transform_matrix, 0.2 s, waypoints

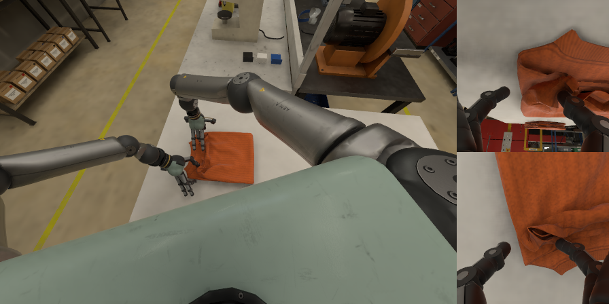R 594 -17 42, -4 -10 -99, -92 39 0, 59, tips 0 -39 145, 23 102 130, 0 38 147, -23 102 130. L 384 68 39, -24 -57 -79, 92 -39 1, 63, tips 0 42 145, 23 -102 130, 0 -38 147, -23 -102 129. Base. Camera 116 -16 739, 42 -13 -90, -29 -96 0
right matrix: -0.393 -0.919 -0.039 0.594 -0.914 0.395 -0.097 -0.017 0.105 -0.003 -0.994 0.042; gripper: 0.059; thumb: 0.000 -0.039 0.145; index: 0.023 0.102 0.130; middle: 0.000 0.038 0.147; ring: -0.023 0.102 0.130
left matrix: 0.313 0.920 -0.237 0.384 0.723 -0.392 -0.569 0.068 -0.616 0.007 -0.787 0.039; gripper: 0.063; thumb: 0.000 0.042 0.145; index: 0.023 -0.102 0.130; middle: 0.000 -0.038 0.147; ring: -0.023 -0.102 0.129
base: 0.000 0.000 0.000

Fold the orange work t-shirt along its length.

right matrix: -0.393 -0.919 -0.039 0.594 -0.914 0.395 -0.097 -0.016 0.105 -0.003 -0.994 0.043; gripper: 0.061; thumb: 0.000 -0.040 0.145; index: 0.023 0.103 0.129
left matrix: 0.313 0.920 -0.237 0.384 0.722 -0.393 -0.569 0.068 -0.617 0.007 -0.787 0.040; gripper: 0.061; thumb: 0.000 0.041 0.145; index: 0.023 -0.102 0.129; middle: 0.000 -0.039 0.147; ring: -0.023 -0.103 0.129
